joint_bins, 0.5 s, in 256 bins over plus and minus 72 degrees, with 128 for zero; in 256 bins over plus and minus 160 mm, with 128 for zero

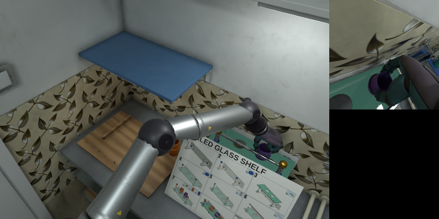R joints 1 61 -31 45 2 48 43, 764 -226 1046, 0 0 -100, 58 -81 0, 41, tips 15 18 124, 23 74 126, 6 75 126, -10 43 56, -22 41 51. Torso joints 742. Base. Camera 24 -288 1834, 59 44 -68, 60 -80 0

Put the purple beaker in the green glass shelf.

128 128 128 128 128 127 128 70 128 128 128 128 128 128 128 128 128 128 128 128 128 128 128 128 128 128 128
